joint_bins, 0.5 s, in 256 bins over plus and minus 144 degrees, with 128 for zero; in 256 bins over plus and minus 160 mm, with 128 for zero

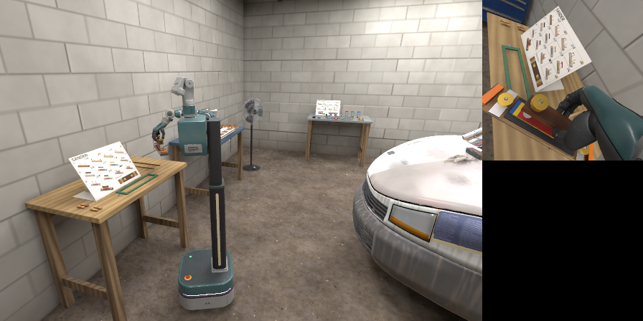R joints 88 118 -85 122 105 -58 -19, 331 -423 250, -1 1 -100, 94 35 0, 22, tips 15 27 124, 24 64 126, 6 64 125, -10 43 56, -22 42 51. Torso joints 784. Base. Camera -91 1592 768, -10 -94 -33, -99 11 0

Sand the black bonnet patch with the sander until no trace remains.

128 128 128 128 128 128 128 19 128 128 128 128 128 128 128 128 128 128 128 128 128 128 128 128 126 126 128
